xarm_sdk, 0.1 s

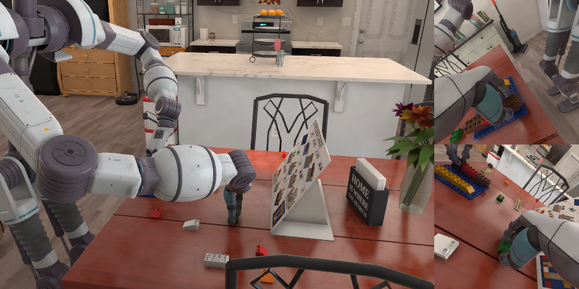R 684 52 799, 0 0 -100, -11 99 0, 30, tips 22 33 154, 34 83 155, 9 84 155. L 324 242 828, -1 0 -100, -12 99 0, 25, tips 21 -34 153, 33 -80 155, 8 -80 154. Base. Camera 905 -961 1452, -25 90 -36, 96 27 1
right.set_servo_cartesian([683.6, 52.4, 799.4, -180.0, 0.1, -173.6])
right.set_gripper_position(216)
right.move_thumb(21.5, 32.9, 153.5)
right.move_index(33.9, 83.2, 155.1)
right.move_middle(8.9, 83.8, 154.8)
left.set_servo_cartesian([324.1, 242.4, 827.6, -179.9, -0.4, -173.0])
left.set_gripper_position(179)
left.move_thumb(20.9, -34.2, 152.7)
left.move_index(32.8, -79.6, 154.6)
left.move_middle(7.8, -79.9, 153.9)
base.move(0.0, 0.0, 0.0)

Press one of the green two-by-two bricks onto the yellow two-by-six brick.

right.set_servo_cartesian([683.7, 52.4, 798.4, -180.0, 0.2, -173.6])
right.set_gripper_position(104)
right.move_thumb(21.5, 31.8, 153.5)
right.move_index(33.9, 80.6, 155.0)
right.move_middle(8.9, 81.3, 154.8)
left.set_servo_cartesian([322.8, 240.7, 820.6, -180.0, -0.4, -173.0])
left.set_gripper_position(73)
left.move_thumb(24.8, -68.7, 140.4)
left.move_index(30.6, -61.0, 148.5)
left.move_middle(7.7, -64.0, 146.8)
base.move(-0.1, -0.2, 0.0)
